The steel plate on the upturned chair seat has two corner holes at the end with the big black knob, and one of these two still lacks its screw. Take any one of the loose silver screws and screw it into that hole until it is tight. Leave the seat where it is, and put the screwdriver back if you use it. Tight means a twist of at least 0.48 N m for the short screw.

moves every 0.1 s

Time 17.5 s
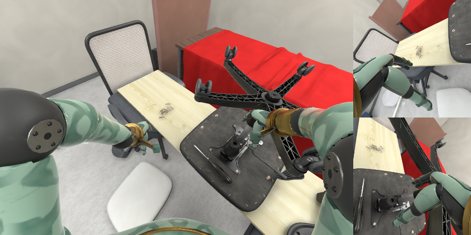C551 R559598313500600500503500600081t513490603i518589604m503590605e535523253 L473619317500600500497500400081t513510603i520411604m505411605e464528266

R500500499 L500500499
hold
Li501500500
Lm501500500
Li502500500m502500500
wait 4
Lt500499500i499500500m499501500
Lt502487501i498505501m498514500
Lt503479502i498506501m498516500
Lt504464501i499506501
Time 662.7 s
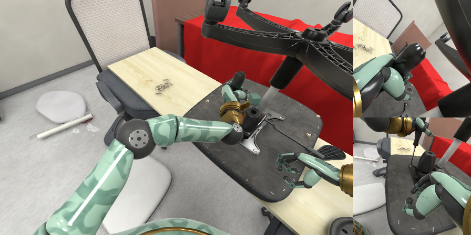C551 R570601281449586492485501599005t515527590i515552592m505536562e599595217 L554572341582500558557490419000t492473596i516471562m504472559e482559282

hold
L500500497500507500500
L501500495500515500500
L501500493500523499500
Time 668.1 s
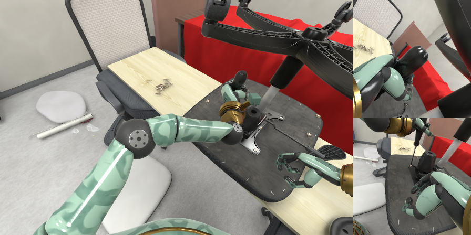C551 R570601281449586492485501599005t515527590i515552592m505536562e599595217 L554572341581500558558491419000t492473596i517474571m504472571e482558282

hold
hold
Li499499494m500500491
Lm500501490
Li499499494m500501490
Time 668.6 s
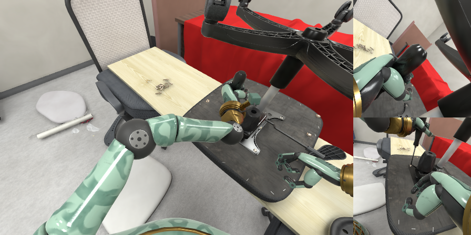C551 R570601281449586492485501599005t515527590i515552592m505536562e599595217 L554572341582500558558491419000t492473596i516473566m504473564e482558282

Li500498494m500500490
Li500499494m501500490
Li501499494m501499491
Li501499494m501498492
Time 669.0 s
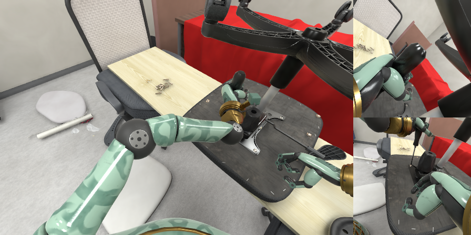C551 R570601281449586492485501599005t515527590i515552592m505536562e599595217 L554572341582500558558491419000t492473596i516473563m505474559e482558282

Li501498494
hold
hold
L500499497500507499500
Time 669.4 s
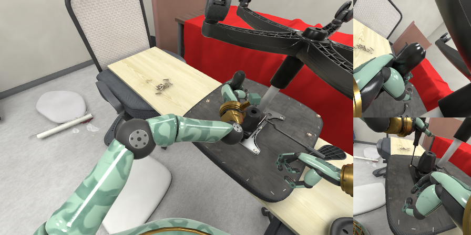C551 R570601281449586492485501599005t515527590i515552592m505536562e599595217 L554572341582500557556491418000t492473596i517472562m505474558e482558282

L502500495500515499500
L502500492499523500500
L502501490499530500500
L501501488500532499500
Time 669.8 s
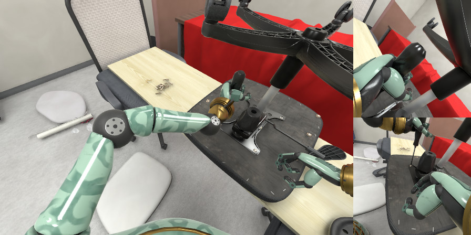C551 R570601281449586492485501599005t515527590i515552592m505536562e599595217 L556572336598500522522491403000t492473596i517472562m505474558e471557286

L500500487500533499500
L499500487500534499500
L498500488500533500500
L495501490500532500500
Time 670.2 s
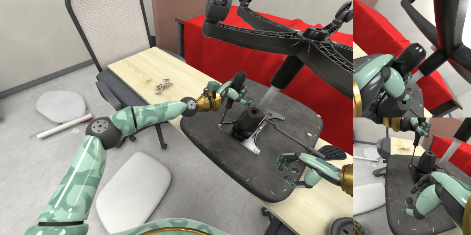C551 R570601281449586492485501599005t515527590i515552592m505536562e600595217 L557572330598500478478491403000t492473596i517472562m505474558e461568291

L493501491499531500500
L493501492499526500500
L496501491500519499500
L498501493500510499500
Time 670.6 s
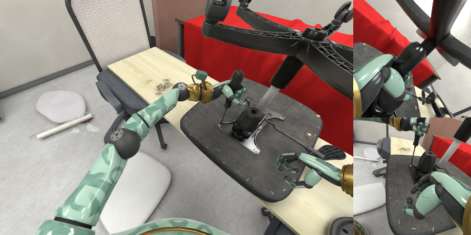C551 R570601281449586492485501599005t515527590i515552592m505536562e599595217 L554572327582501442443490419000t492473596i517472562m505474558e470577290

L498501496499504499500
hold
hold
Li500502506m500502507
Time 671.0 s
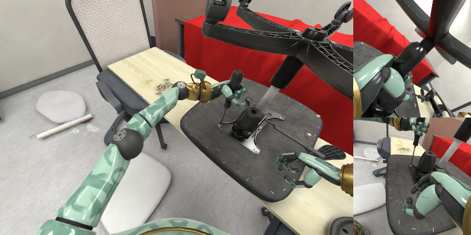C551 R570601281449586492485501599005t515527590i515552592m505536562e600595217 L553572327581501441441490420000t492473596i517472562m505474558e472577290

Lm500499510
Li500501506m500497512
L500499497i500500507m500496513
Li500500506m500501506
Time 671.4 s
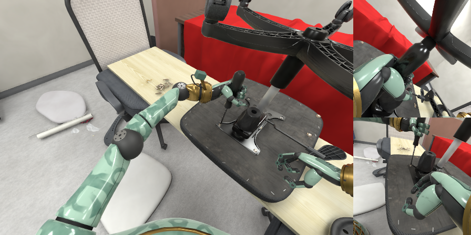C551 R570601281449586492485501599005t515527590i515552592m505536562e599595217 L554573326581500441441490420000t492473596i517474571m505472573e471577289

Li500501503m500503501
Lm500502497
Li499500499m499499498
Lm499498499
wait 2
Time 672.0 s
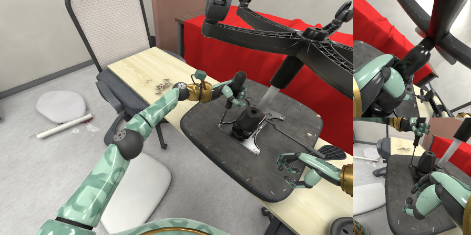C551 R570601281449586492485501599005t515527590i515552592m505536562e599595217 L554573326581500441441490420000t492473596i516474572m505473571e471577289

hold
hold
L498499496
hold
hold
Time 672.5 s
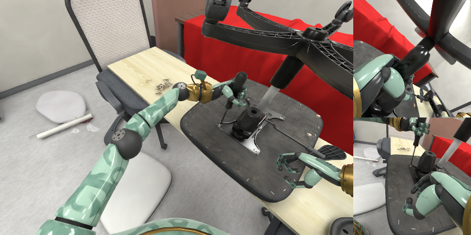C551 R570601281449586492485501599005t515527590i515552592m505536562e599595217 L554572326581500441441490420000t492473596i516474572m504472571e470577290

hold
L499500498501499500500
L500499500501491500500
L501499503500482500500
